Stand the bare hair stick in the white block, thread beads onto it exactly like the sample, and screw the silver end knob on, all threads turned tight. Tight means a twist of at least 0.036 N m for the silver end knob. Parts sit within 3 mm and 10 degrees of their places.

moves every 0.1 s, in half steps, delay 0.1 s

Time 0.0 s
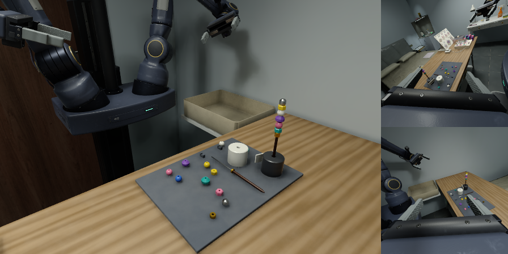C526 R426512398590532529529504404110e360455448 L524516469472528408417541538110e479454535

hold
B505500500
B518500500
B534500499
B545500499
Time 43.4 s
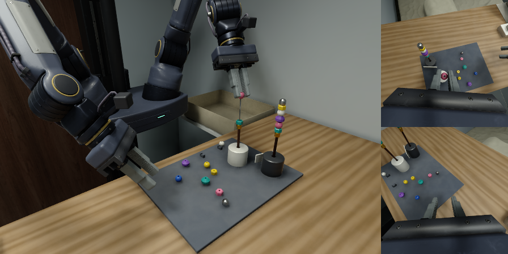C526 R480575344565576499498500400034e404470378 L533548393516585449405500470016e512457488

hold
hold
L499514502
L499532502
L500550500
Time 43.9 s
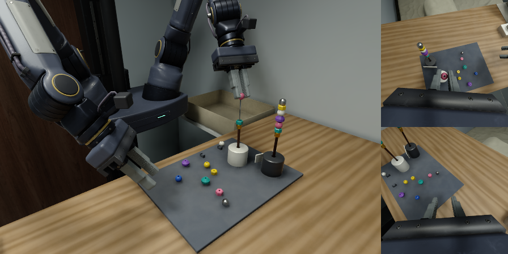C526 R480575344565576499499500400034e404470378 L533550393516585449404500470016e513457488

L502556501
L502552501
L501540503500500500518
L499522502
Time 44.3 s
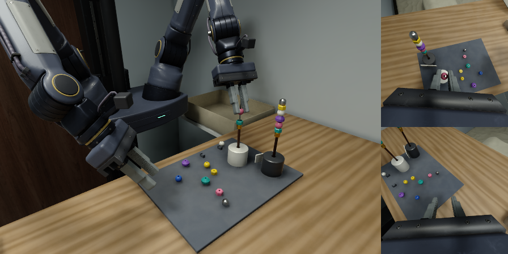C526 R480575344565576499499500400034e404470378 L534561393516585449405500470016e514459481

hold
hold
hold
hold
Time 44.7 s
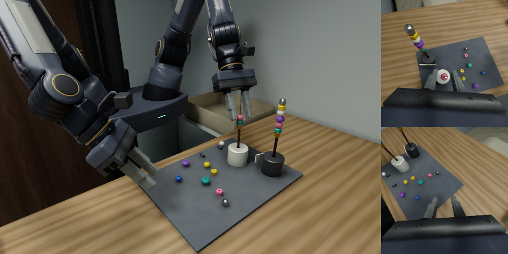C526 R480575344565576499499500400034e404470378 L534564393516585449405500470034e515460478

hold
hold
L492496521
L483498538500500500503
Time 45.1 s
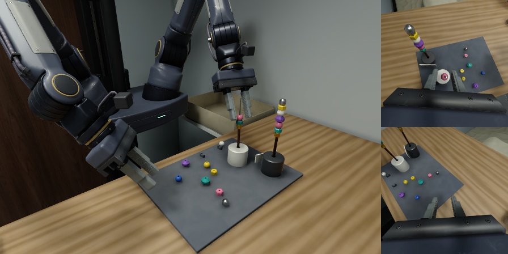C526 R480575344565576499499500400034e404470378 L534564393516585449404500470034e515460478

L461508545500504500500
L441522535500510500500
L420540508500518500500
L409554480500522500500
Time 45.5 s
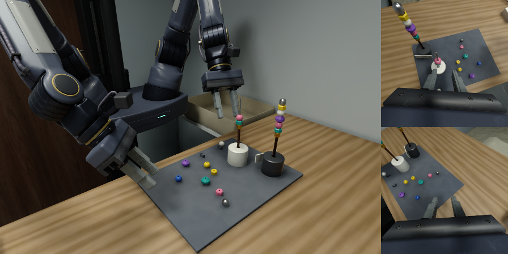C526 R480575344565576499499500400034e404470378 L524567400513585448403500475037e510457482

L406562466502524501500
L406560466502524501500
L410558467500524500500
L421552472500520500500e438532421
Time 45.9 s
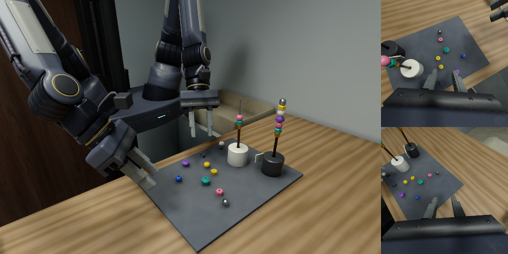C526 R480575344565576499498500400034e404470378 L505579393504585448400500492037e497459462

L445546481500514500500e457530439
L475534493
L494518500
hold
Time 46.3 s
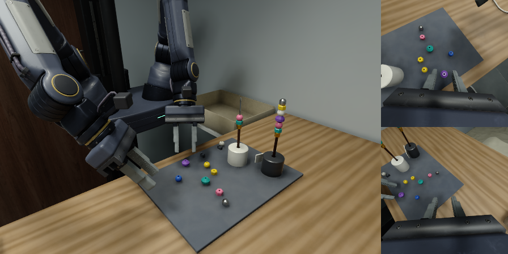C526 R480575344565576499499500400034e404470378 L495588390500585448400500501037e486465449

hold
hold
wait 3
L498512499500502500500
L498526495
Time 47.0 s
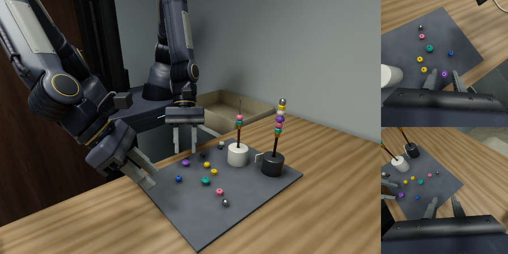C526 R480575344565576499499500400034e404470378 L495589390500585448400500501037e485466448

L500534496
L500532496
L501526498500500500500
L500520500
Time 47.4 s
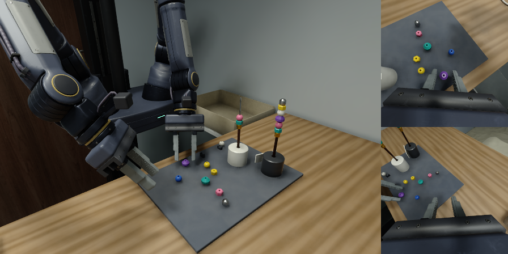C526 R480575344565576499499500400034e404470378 L495596388499585448400500501037e482472440

L501510503
hold
hold
L499500504500500500481
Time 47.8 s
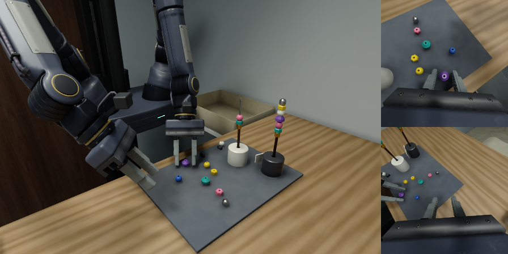C526 R480575344565576499499500400034e404470378 L495598388499585448400500501037e482473439

hold
hold
hold
hold
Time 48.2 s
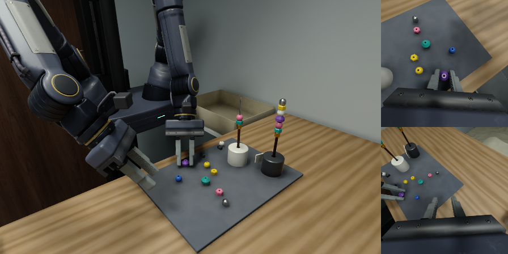C526 R480575344565576499499500400034e404470378 L495598388499585448400500501021e482473439

hold
hold
L501498503500500500496
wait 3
L499482502
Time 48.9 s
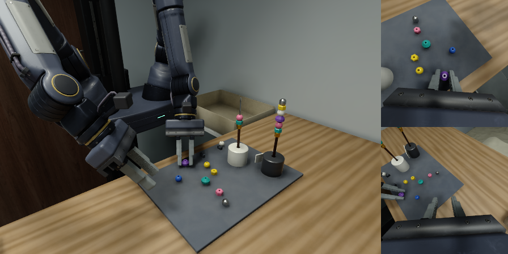C526 R480575344565576499499500400034e404470378 L495598388499586448400500501021e482473439

L503462503
L514438508500498500500
L528418511
L541408516500496500500
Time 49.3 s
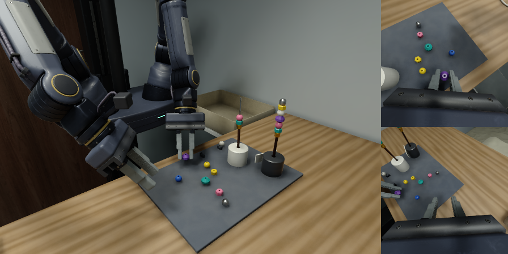C526 R480575344565576499499500400034e404470378 L496591389500586448400500501021e486468446

L550408519500494500500
L554408521500494500500
L554408521498494499500e587492619
L560412523498494499500e555496607
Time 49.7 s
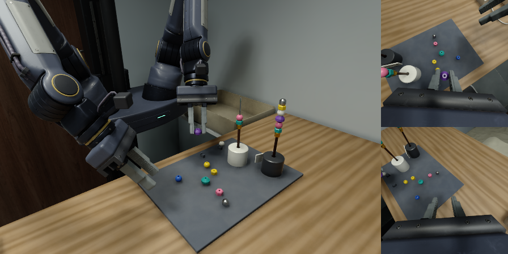C526 R480575344565576499499500400034e404470378 L505572392502586448400500497021e508459470

L563420524500492500500e533498592
L573428528499492502500e519498578
L577436528499492502500e507498565
L567452521500492500500e502500544
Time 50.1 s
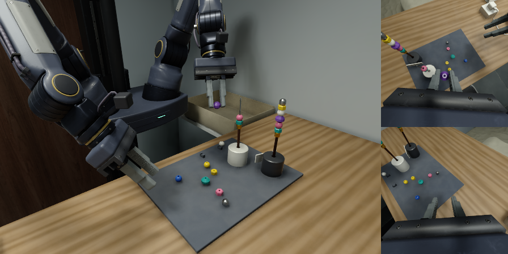C526 R480575344565576499499500400034e404470378 L519554397505585448400500492021e516458491

L555464513500492500500
R499498502 L535478498
L518490488
L504498489
